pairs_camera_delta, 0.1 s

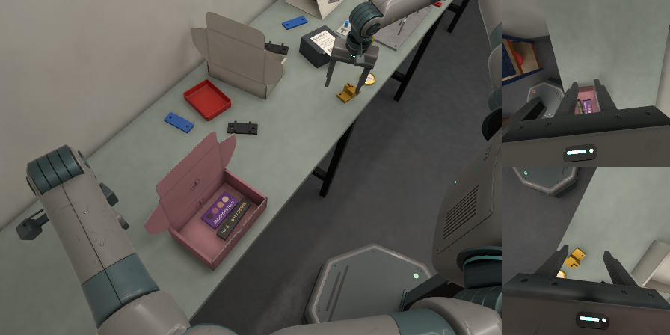R 297 -266 1227, -3 48 87, -96 -26 11, 87. L -275 144 762, -1 51 86, -79 -53 31, 40. Base. Camera 1825, 1 -51 -86

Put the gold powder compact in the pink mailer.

R: position x=+58 y=-50 z=+33 rotation rx=-1.1 ry=+5.8 rz=+8.7 grip=-3 | L: position x=+0 y=+1 z=+0 | base forward=+0 left=+0 turn_left=+0.0
